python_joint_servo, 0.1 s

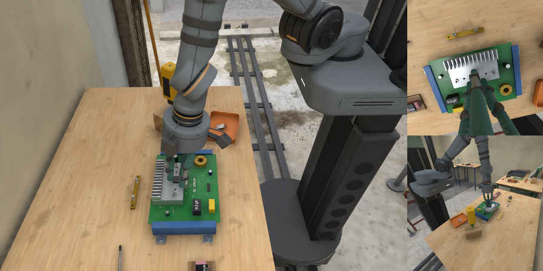R joints -42 11 41 127 -50 7 47, 476 260 65, 15 0 -99, 49 -87 8, 24. Torso joints 808. Base. Camera 418 735 657, -1 -73 -69, -100 2 0
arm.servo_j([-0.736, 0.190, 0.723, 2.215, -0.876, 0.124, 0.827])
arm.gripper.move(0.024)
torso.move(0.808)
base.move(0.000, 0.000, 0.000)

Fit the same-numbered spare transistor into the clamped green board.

arm.servo_j([-0.747, 0.206, 0.727, 2.213, -0.892, 0.121, 0.839])
arm.gripper.move(0.038)
